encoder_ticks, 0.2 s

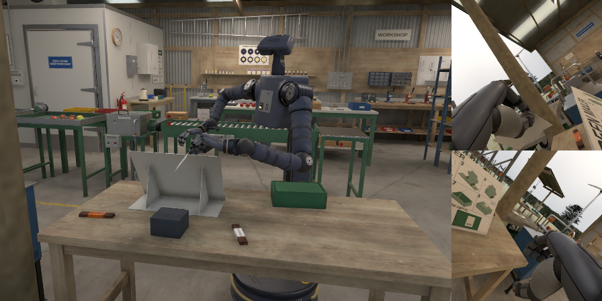R joints 35 82 -78 125 -35 -33 108, 468 -291 192, 48 13 -87, 84 23 50, 52, tips 15 13 124, 21 80 125, 4 80 125, -13 80 121, -28 82 109. L joints 9 26 6 100 85 -33 -53, 622 278 302, 74 -37 -57, -51 25 -82, 0, tips 15 -42 123, 16 -52 126, 6 -45 63, -10 -42 56, -22 -41 51. Torso joints 820. Base. Camera 1022 1533 611, -39 -89 -23, -92 40 2
2443,2984,1166,3472,1650,1675,3276,52,15,13,124,21,80,125,4,80,125,-13,80,121,-28,82,109,2152,2346,2122,3188,3019,1676,1446,0,15,-42,123,16,-52,126,6,-45,63,-10,-42,56,-22,-41,51,820,0,0,2048

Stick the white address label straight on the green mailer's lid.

2443,2983,1166,3472,1651,1675,3275,52,15,13,124,21,79,125,4,80,125,-13,80,121,-28,82,109,2136,2363,2113,3273,3007,1651,1516,0,16,-50,120,19,-40,121,6,-45,63,-11,-42,56,-21,-41,51,820,0,0,2048
